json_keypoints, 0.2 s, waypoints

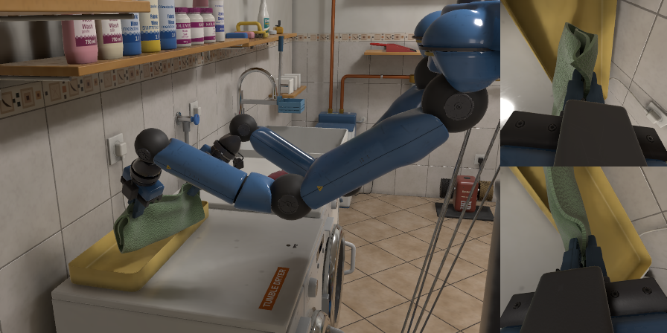R 707 -7 1018, 62 26 -74, 76 -42 49, 12. L 780 169 1019, 43 -34 -84, 80 -29 53, 7. Base. Camera 194 1209 1471, 26 -92 -29, -96 -27 -2
{"right": {"points": [633.0, -38.5, 1107.2, 695.0, -0.5, 1010.5, 719.3, -13.8, 1026.1]}, "left": {"points": [728.3, 209.6, 1119.6, 790.7, 165.2, 1026.2, 768.7, 173.3, 1011.7]}, "base": [0.0, 0.0, 0.000]}

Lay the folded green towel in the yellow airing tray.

{"right": {"points": [682.7, -45.7, 1099.9, 746.4, -2.5, 1006.9, 767.3, -11.2, 1021.0]}, "left": {"points": [742.8, 209.9, 1112.7, 813.7, 174.7, 1021.7, 793.9, 178.8, 1008.0]}}
